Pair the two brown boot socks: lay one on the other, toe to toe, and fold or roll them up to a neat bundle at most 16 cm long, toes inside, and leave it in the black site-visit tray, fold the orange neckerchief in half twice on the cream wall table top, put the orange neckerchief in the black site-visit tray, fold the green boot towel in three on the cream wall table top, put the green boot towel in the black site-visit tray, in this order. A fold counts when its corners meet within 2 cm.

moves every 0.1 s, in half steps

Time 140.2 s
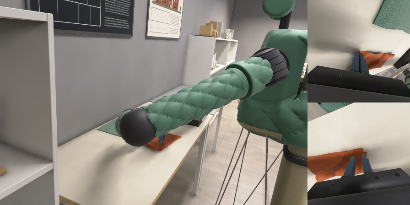C516 R521641547495600502452500412031e593607648 L496651559535585539530450581002e496568418

R487510480
R487514480499498498500
R491518484
R495518491
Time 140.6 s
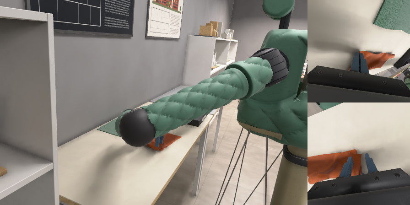C516 R518645543497600502454501411037e591608644 L496652559535585539530450581002e496568418

R500508496
R502500499
hold
R503498501
R501498502501500502500
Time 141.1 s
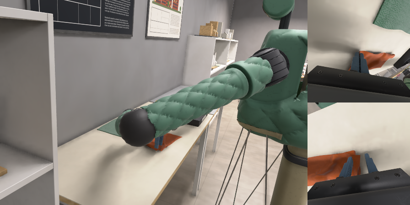C516 R517646542497600502454500411037e591609643 L496652559535585539530450581002e496568418

R495498503505498509500
R487498505509498516500
R483502507509500520500
R483504507509500520500e492488507
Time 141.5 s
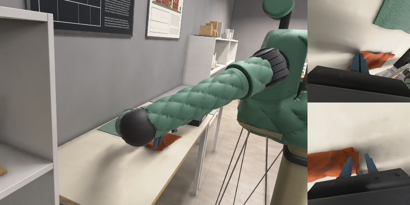C516 R514647543486599508454500411037e590608644 L496652559535585539530450581002e496568418

R490510508505500513500e494492506
R497516504
R504520503501500502500
R505520502
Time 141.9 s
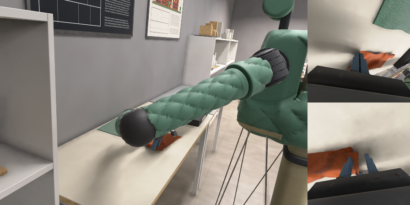C516 R513651544482598510454500411037e590607645 L496652559535585539530450581002e496568418

R505516502500500500500
R504510503499500498500
R504506503
R503504501499500498500
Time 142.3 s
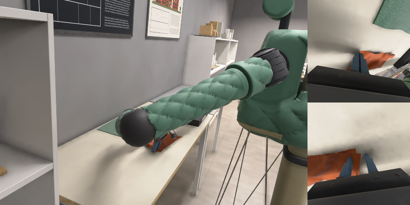C516 R514654544483598509454500411037e591609645 L496652559535585539530450581002e496568418

R503502501
hold
hold
R506500499499502498500
R508500498498504497500
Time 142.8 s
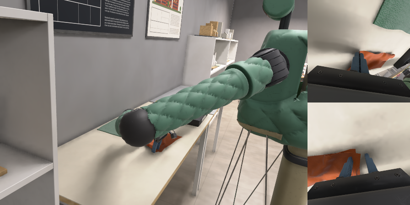C516 R514654544484598509453501412037e591609644 L496652559535585539530450581002e496568418

R510500497497506495500
R514500497496508493500
R516500496495510491500
R515500494495510491500
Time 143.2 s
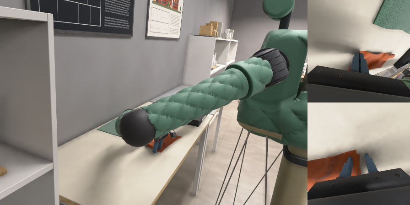C516 R516654544490599507448501415037e592611643 L496652559535585539530450581002e496568418

R513500495494510490500
R511500496497508490500
R508500498498506492500
hold
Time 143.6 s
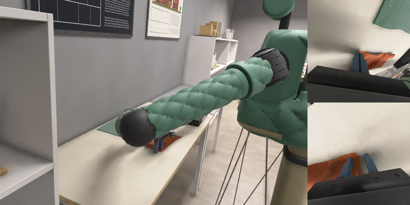C516 R517654543496600506444503417037e593613641 L496652559535585539530450581002e496568418

hold
hold
R504498500506500494496e480488488
R504496500512500489500e458468487
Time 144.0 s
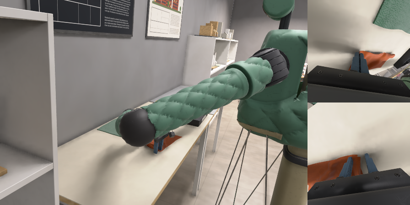C516 R518654543499600509444507417033e592612641 L496651559535585539530450581002e496568418

R505496504511502491500e462464498
R506498510503504498500e481474511
R508498518500506500500e497488515
R509498520
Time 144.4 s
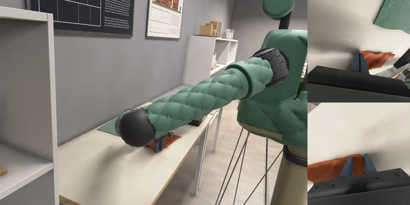C516 R518654545502599511442510419033e588606643 L496652559535585539530450581002e496568418

R510498517
R508498514500502500500
R507498508498502501500
R505500504497500504500
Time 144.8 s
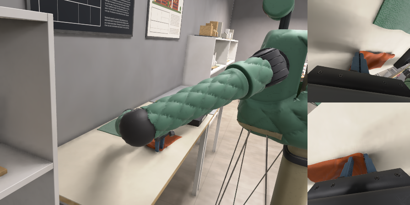C516 R519654547502599510441509420033e590607645 L496652559535585539530450581002e496568418

R504500503494500506500
R504502503490500508500
hold
hold
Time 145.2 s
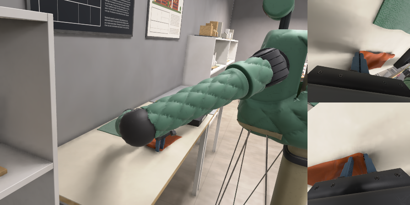C516 R520654548498600506441503419033e593608648 L496651559535585539530450581002e496568418

R500500500
hold
R501500502498500501496
R504500503
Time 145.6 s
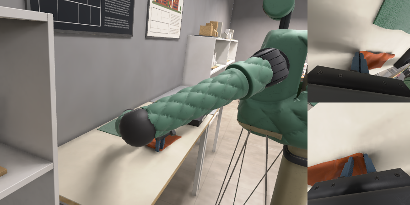C516 R520654548498600505441503420029e593608648 L496652559535585539530450581002e496568418

R505500504
R505500504501500502496
R505500504
R505500504500500500496
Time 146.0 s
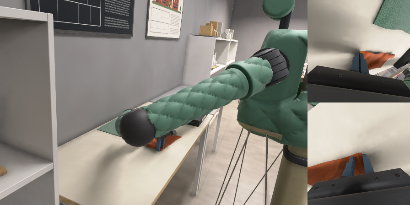C516 R520654548498600506441503419021e594608648 L496652559535585539530450581002e496568418

R506500506
R505500504500500500496
R503500505
R503500505500500500496
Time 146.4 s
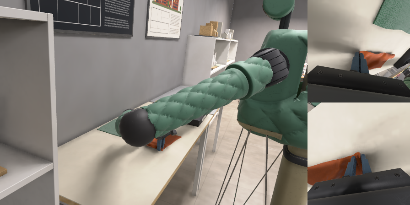C516 R521654549498600505441503419013e594608649 L496652559535585539530450581002e496568418

R506500506
R506500506501500502497
R506500506
R505502504500500500497
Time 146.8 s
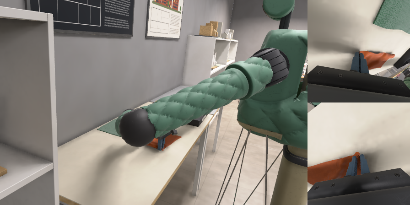C516 R521654550497600506441503419008e595608650 L496652559535585539530450581002e496568418

R505502504
R505502504500500500497
hold
hold
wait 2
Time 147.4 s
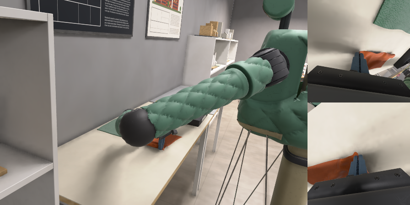C516 R522654550498600505441503419003e595608650 L496652559535585539530450581002e496568418

R505488504498498501500 L504482503495500503500
R506474506498496501500 L505464504487502505500e482480521
R507462508497494502500 L508452507483502507500e475472530
R507460508497494502500 L508450507482502508500
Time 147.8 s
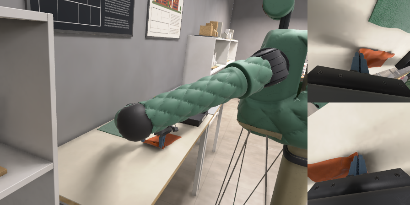C516 R522650552497600504443501418003e596606652 L496646559532589533532457584002e493564421

R507460508497494502500e493482513 L509448509482502508500
R504464507498494501500e492480511 L508450507482502508500
R505478504e494488506 L506468503489502504500
R503490501
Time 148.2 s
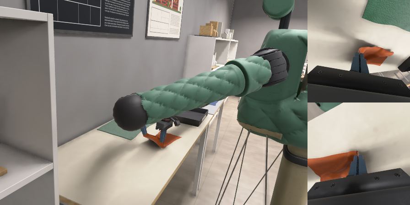C516 R523643553496600502446499416003e595603655 L498637561528594522535469588002e489559425

hold
hold
L503498501498500501500
hold
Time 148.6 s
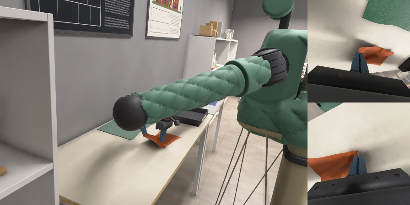C516 R523643553496600502446500416003e595603655 L497637560528594521535469588002e489559426

hold
hold
hold
R507476508499498503500 L507476508497500502500
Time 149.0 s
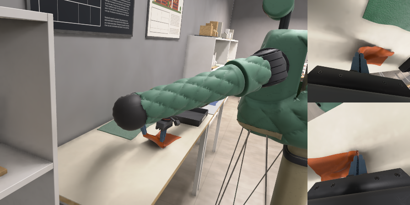C516 R523643553496600502446500416003e595603655 L498637561528594521536470589002e489559426

R511454515 L510452517493500504500
R512436521500496500500 L514432524489502504500
R513430523500494500500e478446531 L515426526487502505500
R512424525500494500500e472422543 L515422526485500506500
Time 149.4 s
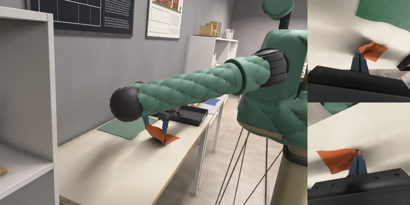C516 R525629558494600502450499414003e594596660 L500622566525596513537478590002e485554432

R512422525500494500500e478428539 L516422528487500505500
R514424522500494500500e480422538 L517424530489502504500
R515424526e483420539 L517422530490502506500
R515424526500496500500e488426536 L517424530490502506500
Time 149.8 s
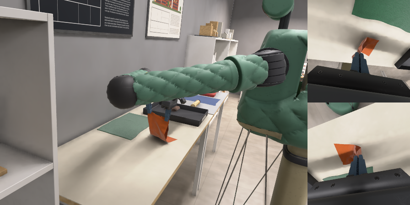C516 R527613563494600502453499412003e590579670 L503606572521598505538488592002e481547443

R516422528500496500500e490414540 L518422533489500504500
R514426529499496498500e496422534 L517424534490500503500
R514424529499496498500e503438530 L517422534490502503500
R516428528e503428530 L518428531491502505500
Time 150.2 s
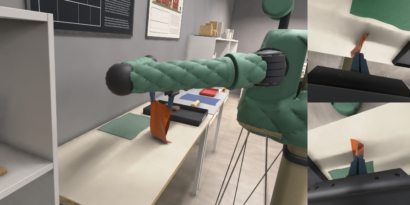C516 R530597569494600501455499411003e589563677 L506590579518598497539495592002e477539455

R515432526502496499500e502418533 L517430530493500504500
R512442521 L515440526494500501500
R509456516 L511456519494500501500
R507476508 L508478510
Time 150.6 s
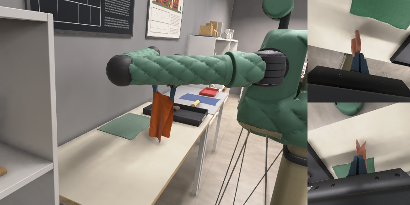C516 R532586573495600502457499410003e590550682 L508580584516598493539500592002e476532464

L505490504
hold
hold
hold
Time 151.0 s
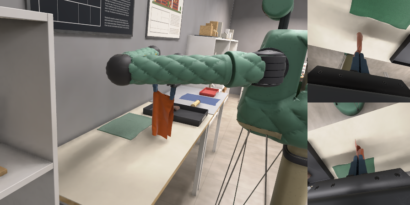C516 R532586573495600502457500410003e590550683 L508579584516598493539500592002e476532464

hold
hold
hold
L504496503
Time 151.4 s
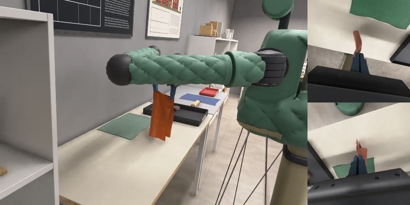C516 R532586573495600502457500410003e590550683 L508579584516598493539500592002e476532464

hold
hold
hold
hold
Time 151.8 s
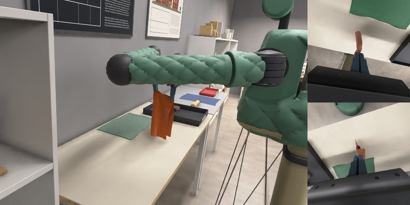C516 R532586573495600502457500410003e590550683 L508579584516598493539500592002e476532465

hold
hold
hold
hold
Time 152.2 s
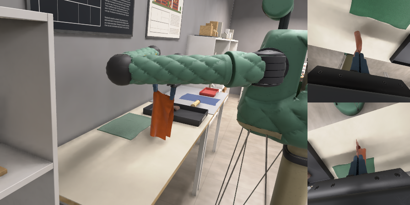C516 R532586573495600502457500410003e590550683 L508579584516598493539500592002e476532465

hold
hold
hold
R496514484 L496514480
